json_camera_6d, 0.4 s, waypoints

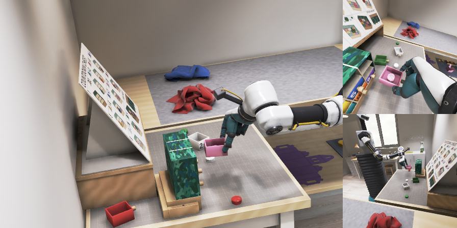R 151 84 1413, -30 88 36, -4 -39 92, 28, tips 15 17 124, 15 76 125, 6 45 63, -10 43 56, -22 42 51. Base. Camera 772, -11 -91 -40
{"arm": {"position": [0.151, 0.084, 1.413], "rotation": [-0.954, -0.257, -0.154, -0.043, -0.393, 0.919], "gripper": 0.028, "thumb": [0.015, 0.017, 0.124], "index": [0.015, 0.076, 0.125], "middle": [0.006, 0.045, 0.063], "ring": [-0.010, 0.043, 0.056], "little": [-0.022, 0.042, 0.051]}, "base": [0.000, 0.000, 0.000]}

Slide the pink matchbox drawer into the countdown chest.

{"arm": {"position": [0.132, 0.095, 1.413], "rotation": [-0.906, -0.390, -0.164, 0.007, -0.401, 0.916], "gripper": 0.013, "thumb": [0.017, 0.035, 0.121], "index": [0.017, 0.059, 0.122], "middle": [0.006, 0.045, 0.063], "ring": [-0.010, 0.043, 0.056], "little": [-0.022, 0.042, 0.051]}, "base": [0.000, 0.000, 0.000]}
